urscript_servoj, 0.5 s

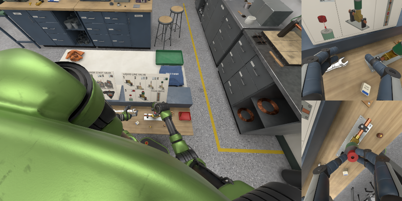R joints -47 6 82 16 -51 155, 396 148 932, -1 -1 -100, -41 -91 1, 19, tips 0 -19 145, 12 17 146, -12 19 147. L joints 74 -23 93 54 -105 -7, 318 345 931, 82 1 -58, 2 -100 0, 65, tips 0 42 145, 12 -41 147, -12 -40 146. Torso joints 832. Base. Head 29 63. Camera 87 31 1818, 40 22 -89, 48 -88 0
servoj([-0.8158, 0.1106, 1.4276, 0.2736, -0.8963, 2.7047]) # right
rq_move(216) # right
set_thumb([0.000, -0.019, 0.145]) # right
set_index([0.012, 0.017, 0.146]) # right
set_middle([-0.012, 0.019, 0.147]) # right
servoj([1.2969, -0.3965, 1.6161, 0.9467, -1.8318, -0.1290]) # left
rq_move(123) # left
set_thumb([0.000, 0.042, 0.145]) # left
set_index([0.012, -0.041, 0.147]) # left
set_middle([-0.012, -0.040, 0.146]) # left
set_torso([0.832])
set_base([0.000, 0.000, 0.0000])
set_head([0.4975, 1.1011])

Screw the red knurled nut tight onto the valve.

servoj([-0.7271, 0.2262, 1.2766, 0.6864, -1.3401, 1.7391]) # right
rq_move(188) # right
set_thumb([0.000, -0.026, 0.145]) # right
set_index([0.012, 0.024, 0.146]) # right
set_middle([-0.012, 0.025, 0.147]) # right
servoj([1.2958, -0.3962, 1.6158, 0.9471, -1.8309, -0.1285]) # left
rq_move(122) # left
set_middle([-0.012, -0.041, 0.146]) # left
set_base([0.000, 0.000, 0.0001])
